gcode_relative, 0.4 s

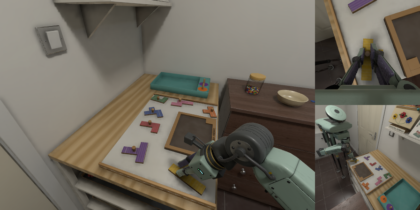R 524 -60 849, 29 42 -86, 82 -57 0, 15. Base. Camera 245 6 1282, 83 5 -55, 6 -100 0

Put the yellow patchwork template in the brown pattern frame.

G91 G1 X0.0 Y0.0 Z5.9 A0.0 B0.0 C0.0 S0.0
